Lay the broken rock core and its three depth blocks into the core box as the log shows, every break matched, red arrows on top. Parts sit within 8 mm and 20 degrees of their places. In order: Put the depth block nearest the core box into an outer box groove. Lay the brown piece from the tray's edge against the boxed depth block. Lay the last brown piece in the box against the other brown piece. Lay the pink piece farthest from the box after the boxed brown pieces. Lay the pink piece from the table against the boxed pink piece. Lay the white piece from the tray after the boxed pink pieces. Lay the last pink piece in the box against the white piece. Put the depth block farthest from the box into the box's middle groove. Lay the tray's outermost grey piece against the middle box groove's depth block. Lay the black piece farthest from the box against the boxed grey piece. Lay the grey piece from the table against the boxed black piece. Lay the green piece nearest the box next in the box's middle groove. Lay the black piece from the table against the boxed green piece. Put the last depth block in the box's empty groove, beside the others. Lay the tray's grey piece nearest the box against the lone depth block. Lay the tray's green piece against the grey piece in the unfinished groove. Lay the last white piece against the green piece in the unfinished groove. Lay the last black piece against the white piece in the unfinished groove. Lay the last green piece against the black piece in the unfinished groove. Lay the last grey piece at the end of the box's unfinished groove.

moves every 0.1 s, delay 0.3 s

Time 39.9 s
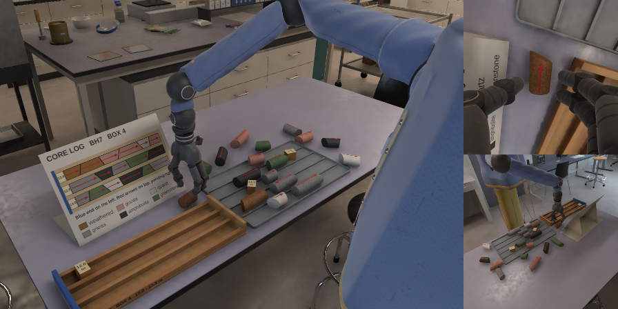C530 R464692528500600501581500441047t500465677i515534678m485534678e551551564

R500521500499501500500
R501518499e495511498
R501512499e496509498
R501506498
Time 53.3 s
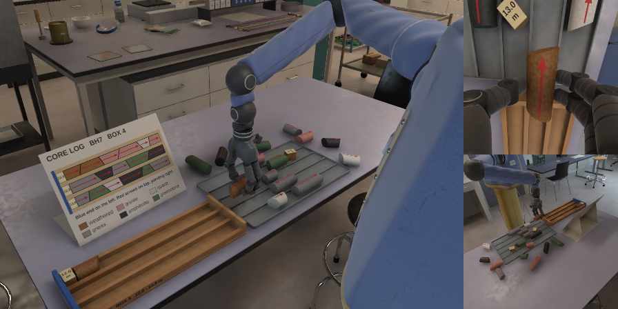C530 R507684517500600500566500425036t500470676i515528678m485529678e588554577

R455497469e451503480
R456497470e454502479
R456498469e453503476
R456497469e456503475
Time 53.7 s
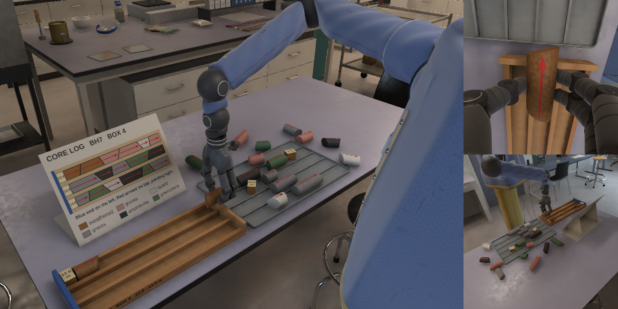C530 R488683504500600500566500425036t500470676i515528678m485529678e564553570

R455497468e457503474
R456497469e459505473
R455496469500501501500e459503470
R456500468e460506468
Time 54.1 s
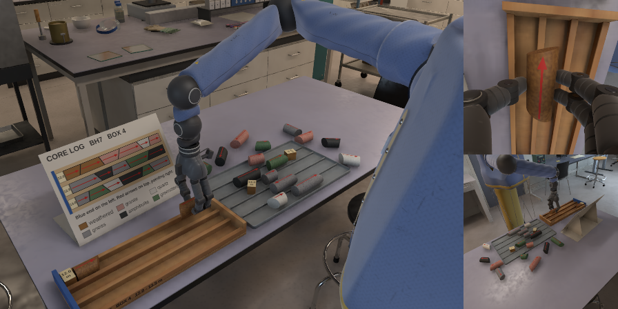C530 R469684491501600500566499425036t500470676i515528678m485529678e544554560

R455497469e463505469
R455495469e463504466
R455498469e463505463
R456501469e466508464
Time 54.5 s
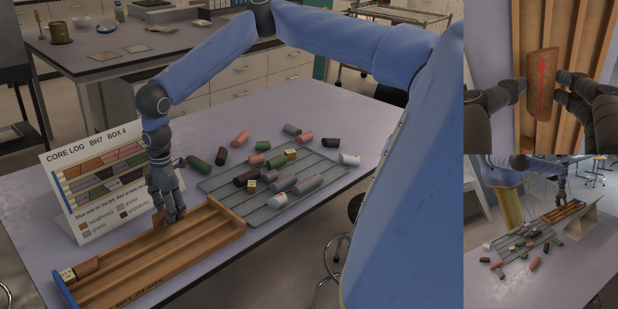C530 R450683479501600500566499424036t500470676i515528678m485529678e526555547

R456499470e467506462
R462504474
R470509478
R481512486
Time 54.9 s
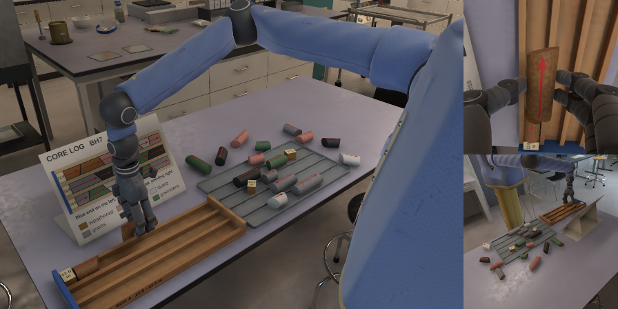C530 R431683466501600499566499425036t500470676i515528678m485529678e511557532

R489511492
R497507497
hold
hold
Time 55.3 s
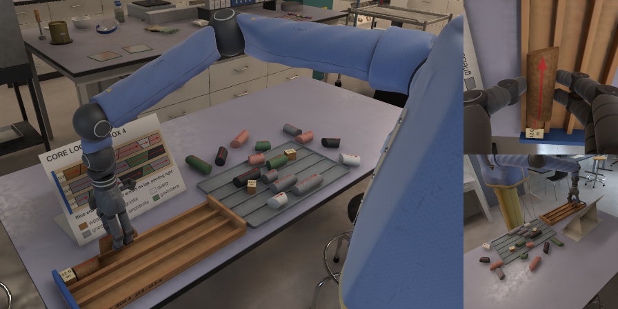C530 R420688459501600499566499424036t500470676i515528678m485529678e501560520

hold
R499505499
R498513500500501500500
R498517499
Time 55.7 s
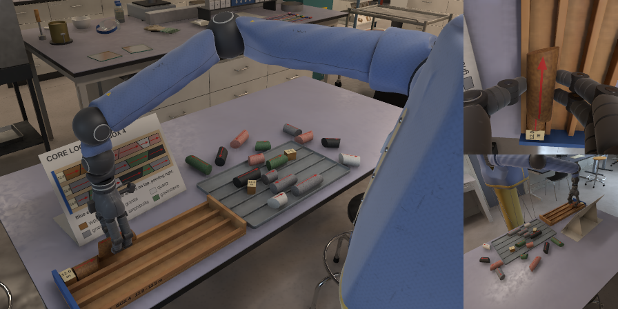C530 R419690458500600499566500425036t500470676i515528678m485529678e500562519

R497515497
R496511494
R495506494501501501500
R497501496
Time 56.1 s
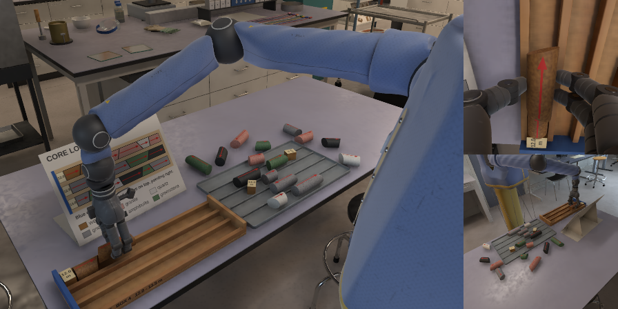C530 R418695458500600499565499424036t500470676i515528678m485529678e500566518

hold
hold
R500499499500500500500t500522492i500482494m500482494
Rt500507498i500494499m500494499
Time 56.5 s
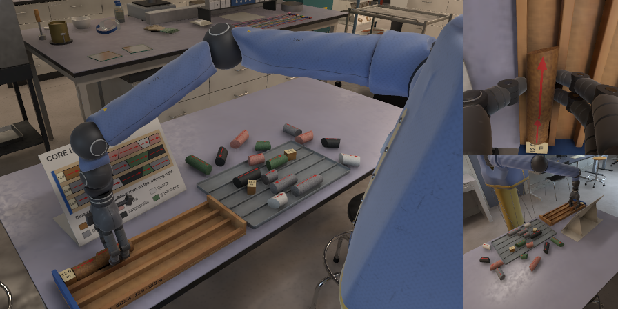C530 R417699457500600500564500423036t500471676i515528678m485529678e498569515

Rt500499500i500501500m500501500
Rt500498500i500502500m500502500
Rt500497500i500503500m500503500
Rt500497500i500504500m500503500
Ri500504500m500504500
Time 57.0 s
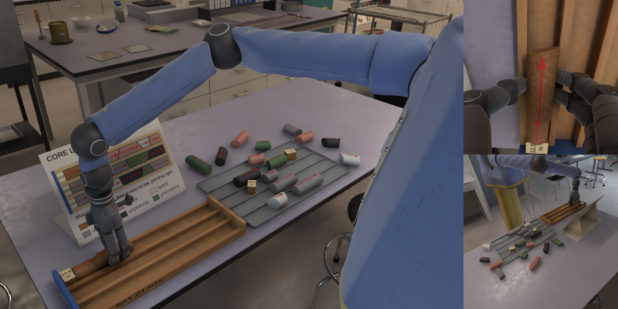C530 R417699457500600500564500423038t500469676i515529678m485529678e498569515

hold
R501498499t500499500
Rt500499500
R500495499
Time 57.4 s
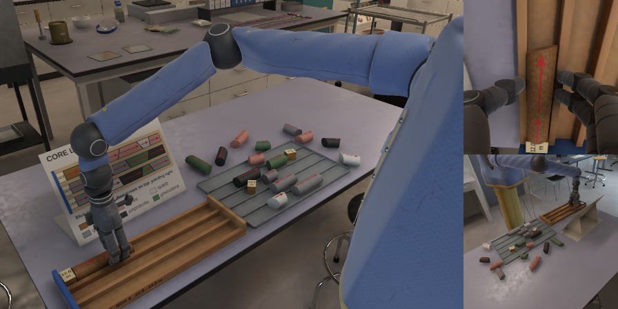C530 R417699457500600500564500423045t500466676i515533678m485533678e498569515

R501487499
R502477500
R509470508
R518468518
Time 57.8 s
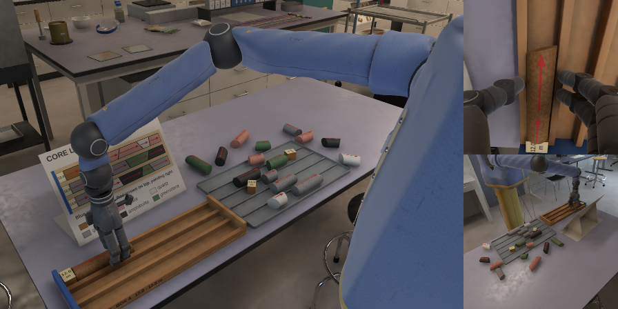C530 R417698457500600500564500423047t500465676i515534678m485535678e498568515

R531475533e526479535
R540486542
R546494549
R547498550
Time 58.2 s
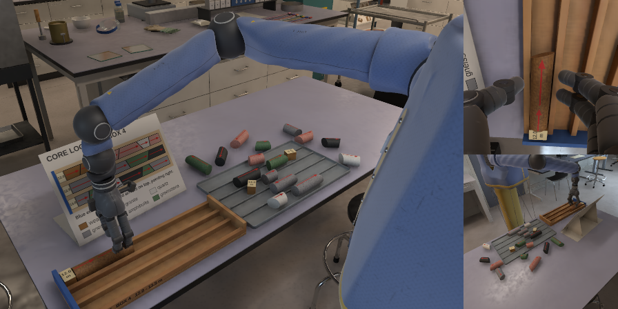C530 R420687461499600500564501423047t500465676i515534678m485535678e502561522

R547500549e545498543
R547500549e547496541
R547499550500501499500e550496539
R546499548e551498536
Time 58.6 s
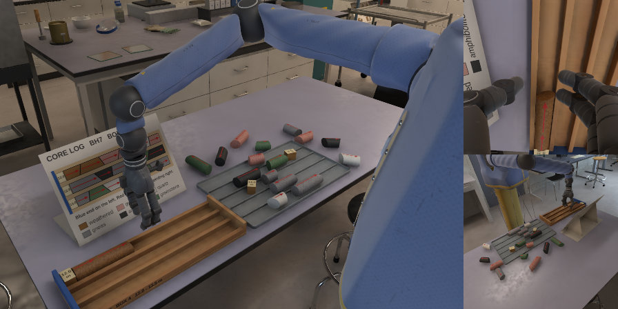C530 R438684480499600500564501423048t500465676i515534678m485535678e519557541

R547499549e553500534
R546497549e554496531
R546499549
R546499548
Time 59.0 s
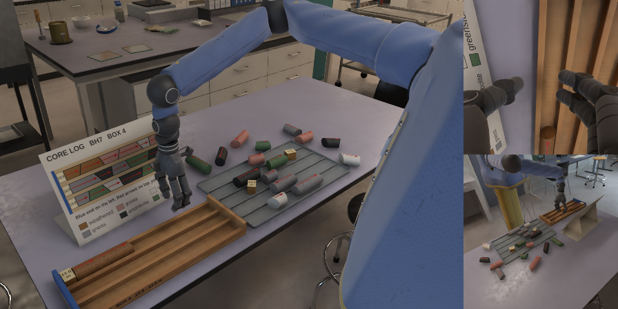C530 R458684501499600500564501423048t500465676i515534678m485535678e540555558

R546499549500501499500e557500523
R546499549e556499519
R546499549e558500517
R547499548e558502514
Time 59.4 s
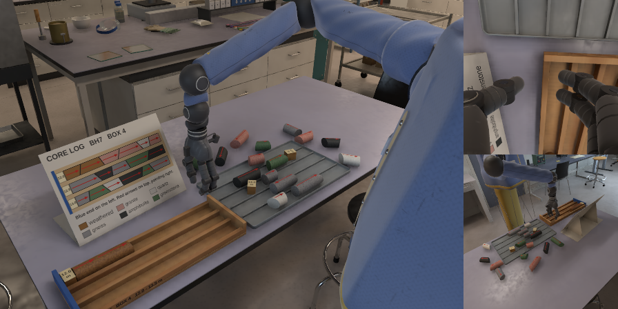C530 R477684523499600500564500423048t500465676i515534678m485535678e565553570

R546498549e557502511
R547499549e556503508
R546498549e556504506
R546498549e552504503
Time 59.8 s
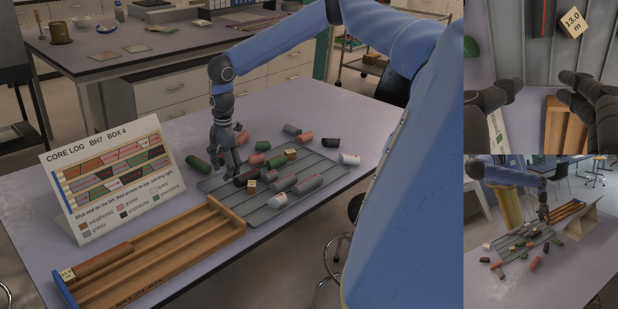C530 R496684544499600499563500422048t500465676i515534678m485535678e589553578

R546499549501501499500
R546499548
R545498549
R545499548e542505496
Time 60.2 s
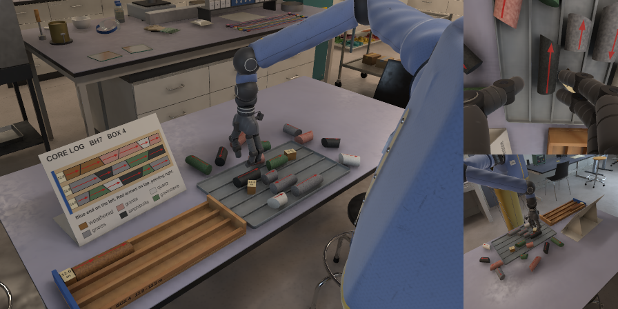C530 R515684565499600499563500422048t500465676i515534678m485535678e614553580

R546499548e540504495
R546498549e539507494
R547498549e534507494
R546499549500501499500
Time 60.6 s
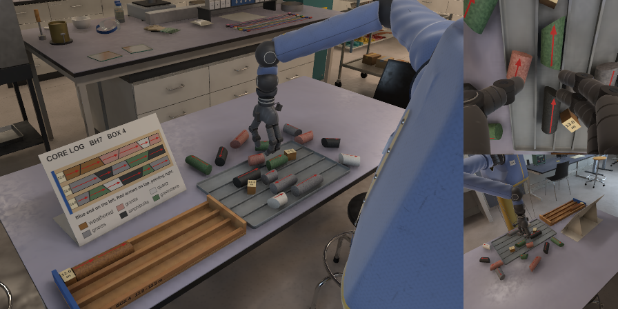C530 R535684586500600500563500422048t500465676i515534678m485535678e635556579

R545498549
R545499548
R545499548
R542502544
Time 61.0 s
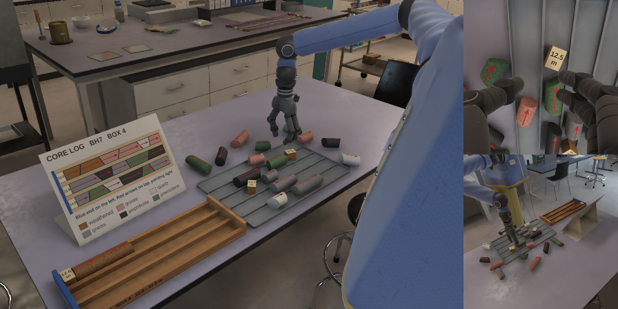C530 R554684607500600499562499422048t500465676i515534678m485535678e651558577

R535507537
R528511530
R517514518
R508513508
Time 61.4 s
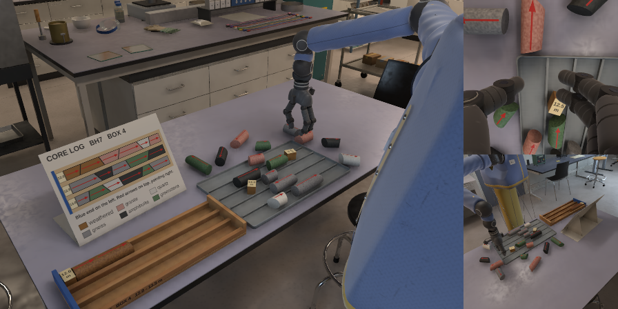C530 R573685628500600499562499422048t500465676i515534678m485535678e659561574

R503508502
hold
hold
hold
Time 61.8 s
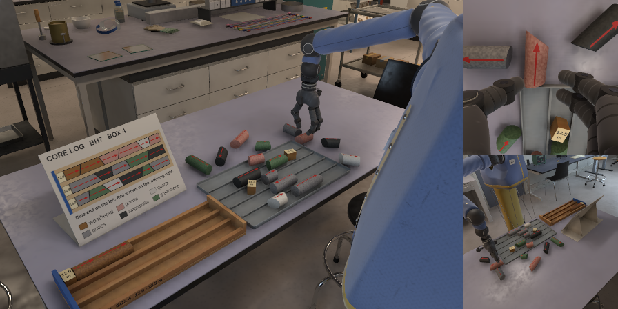C530 R581691637500600499562499421048t500465676i515534678m485535678e659563574

hold
hold
R499498498
hold
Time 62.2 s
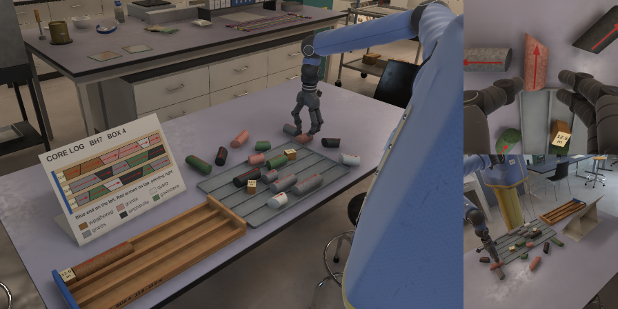C530 R581692637501600500562499421048t500465676i515534678m485535678e660563574

hold
hold
R500505503500501501500t500501500i500498500m500498500
R500513507500502501500t500505499i500495499m500496499
R500519506t500502500i500498500m500498500
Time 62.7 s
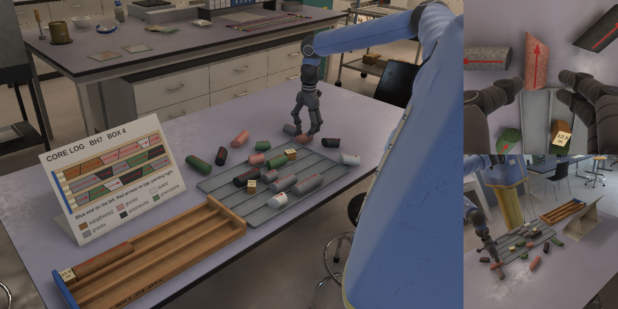C530 R581692637501600500562499421048t500465676i515534678m485535678e659563574

R500521502501501500500t500500501i500501500
R500518500501501500500t500498501i500502500
R501513499m500501500
R501505498
